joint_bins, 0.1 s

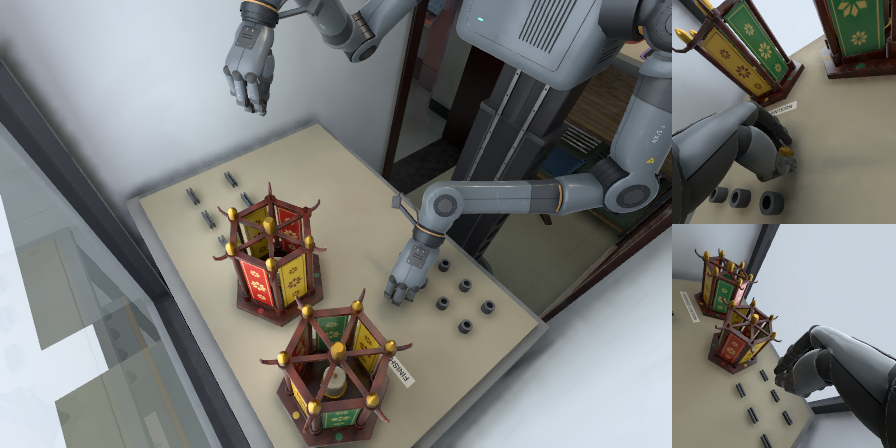R joints 24 27 -6 117 39 -95 1, 575 -199 336, 0 1 -100, 87 50 0, 0, tips 17 41 123, 24 53 125, 6 50 124, -13 41 61. L joints -2 21 -43 97 -25 -69 78, 476 153 32, 4 1 -100, -90 -44 -4, 19, tips 17 -29 123, 25 -65 125, 6 -65 125, -13 -40 66. Torso joints 799. Base. Camera 827 353 748, -39 -47 -79, -80 60 4

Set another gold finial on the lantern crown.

128 128 128 128 128 128 128 0 128 128 128 128 128 128 128 128 128 128 128 128 128 128 128 128 128 128 128 28 128 126 128 128 130 128 128 129 128 128 128 128 128 128 128 128
